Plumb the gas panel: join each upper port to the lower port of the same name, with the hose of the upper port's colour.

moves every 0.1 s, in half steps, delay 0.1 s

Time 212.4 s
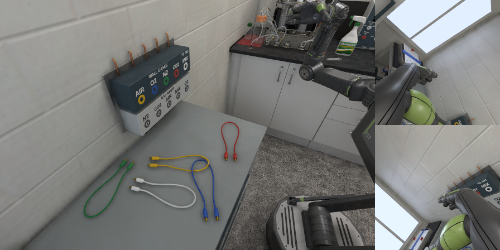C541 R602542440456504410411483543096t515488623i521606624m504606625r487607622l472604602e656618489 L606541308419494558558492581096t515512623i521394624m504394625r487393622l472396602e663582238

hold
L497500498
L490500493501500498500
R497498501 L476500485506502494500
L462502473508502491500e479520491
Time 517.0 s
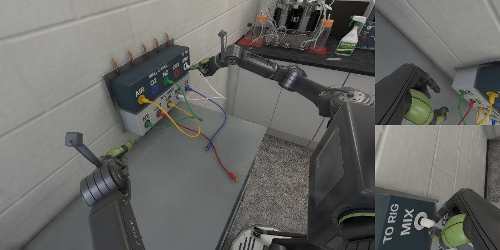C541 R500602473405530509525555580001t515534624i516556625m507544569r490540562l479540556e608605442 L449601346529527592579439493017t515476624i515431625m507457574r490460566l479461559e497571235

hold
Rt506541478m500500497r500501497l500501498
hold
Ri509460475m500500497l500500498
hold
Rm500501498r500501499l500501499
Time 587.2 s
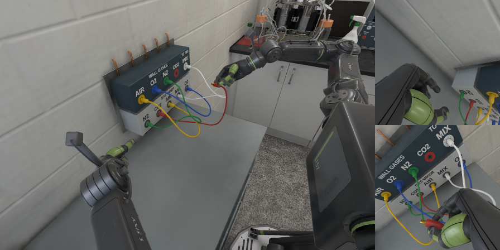C541 R523595422430540441455541580003t517535624i517560625m507545562r490543556l478542551e644577437 L449601346529527592579439493017t515476624i515431625m507457574r490460566l479461559e499571237

R462492547492538495500t502514495i502485494
R462494544492538495500t502517494i502482493
R462494544493536493500t502520493i503479491e404572519
R460498543494536491500t502523491i504477490
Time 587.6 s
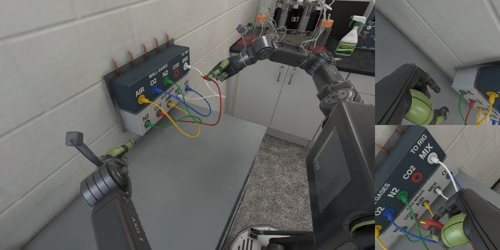C541 R515594434418540459480547586002t517535624i516559625m507545562r490543556l478542551e629591443 L449601346529527592579439493017t515476624i515431625m507457574r490460566l479461559e499571237

R457504541496534488500t503525489i505474488
R453514539496532483500t503528488i506472486
R453520536497530479500
R453522536495530475500
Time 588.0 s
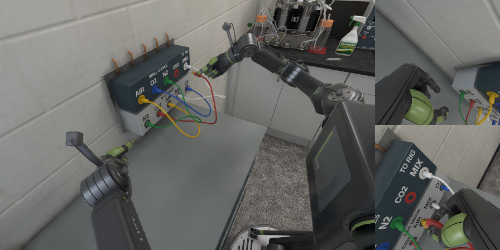C541 R504596446414548481510551585001t518536624i516559625m507545562r490543556l478542551e602602444 L449601346529527592579439493017t515476624i515431625m507457574r490460566l479461559e499571237

R454518535492528476500
R457512530491526477500
R464506522490522479500
R473498516490520482500
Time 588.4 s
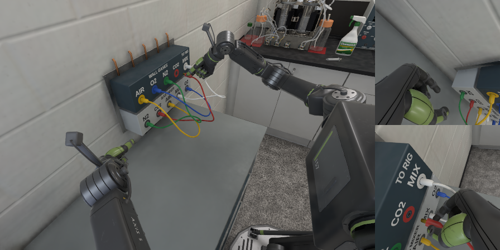C541 R495600453421560493533552579001t518536624i516559625m507545562r490543556l478542551e587601441 L448601346529527592579439493017t515476624i515431625m507457574r490460566l479461559e499571237

R484496511493514488500t501524490i505474488
R492496505495508492500t500516494i503482493m500501500l500500499
R499496502t499511496i502487495
hold
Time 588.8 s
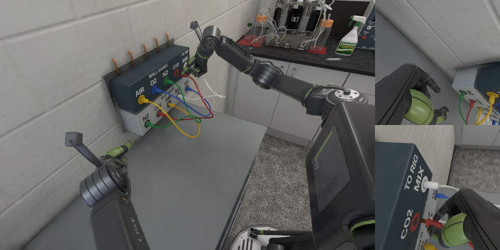C541 R491601456427568498547553571002t518535624i516559625m507545562r490543556l478542550e576597437 L449601346529527592579439493017t515476624i515431625m507457574r490460566l479461559e500570237

hold
Rl500500501
hold
hold
R500496500498496499500
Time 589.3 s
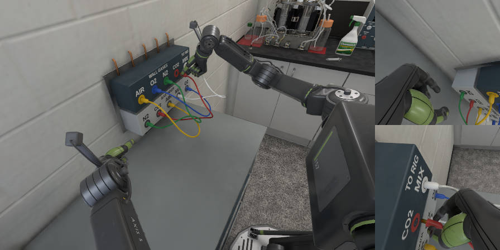C541 R491601456427568498547553571003t517535624i516559625m507545562r490543556l478542551e576597437 L449601346529527592579439493017t515476624i515431625m507457574r490460566l479461559e500570237

R497494501498492496500
R493494500498490496500
R491494499498488496500
R492494502
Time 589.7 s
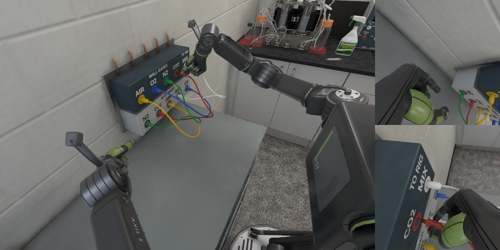C541 R489601456429570492544553573003t517535624i516559625m507545562r490543556l477542551e575596436 L449601346529527592579439493017t515476624i515431625m507457574r490460566l479461559e499570237

R492496505498496499500
R493498503
hold
hold
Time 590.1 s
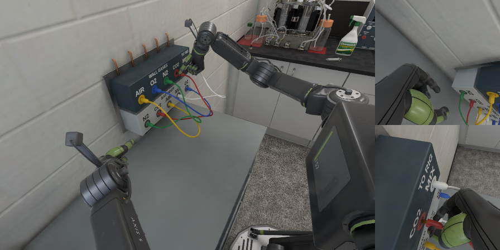C541 R487600457430571489542553573003t516535624i516559625m507545562r490543556l477542551e573595436 L449601346529527592579439493017t515476624i515431625m507457574r490460566l479461559e499570237

hold
hold
hold
R498498499
R497496501t500510497i502488496l501500500
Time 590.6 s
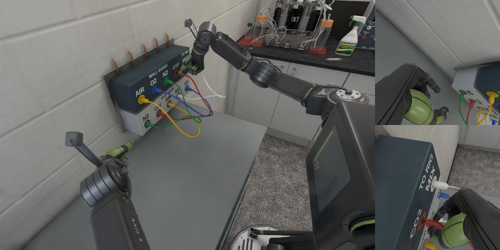C541 R487600457430571489542553573003t516535624i516559625m507545562r490543556l477542551e573595436 L449601346529527592579439493017t515476624i515431625m507457574r490460566l479461559e499570237

R494496501t501511497
R492496502t501513496i502486495
R490496501t503515495i503484494
R491496499t504516494i503482493
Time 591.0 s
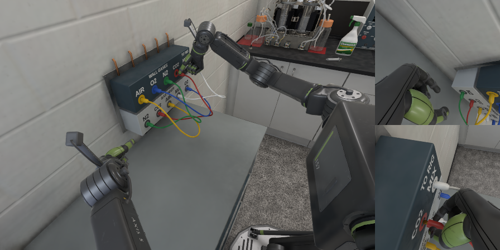C541 R487600458430571489543553573003t514535624i516559625m507545562r490543556l478542551e572594435 L449601346529527592579439493017t515476624i515431625m507457574r490460566l479461559e499571237

Rt505518493i504481492
Rt505519493i504479491
hold
hold
